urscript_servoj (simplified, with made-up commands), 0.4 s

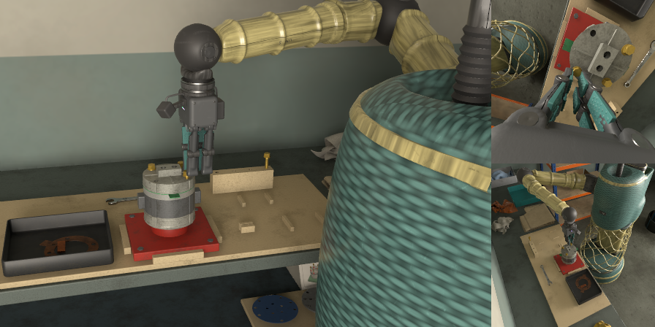R joints 110 37 82 120 105 86 13, 591 -37 184, 0 0 -100, 93 -37 0, 12. Torso joints 551. Base. Camera -247 658 642, 66 -65 -38, -69 -72 3
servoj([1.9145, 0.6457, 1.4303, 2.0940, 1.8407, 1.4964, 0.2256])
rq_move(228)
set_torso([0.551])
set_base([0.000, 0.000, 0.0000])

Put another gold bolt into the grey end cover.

servoj([1.9553, 0.6298, 1.3854, 2.1136, 1.8568, 1.4509, 0.8762])
rq_move(255)
set_base([0.000, 0.000, 0.0001])
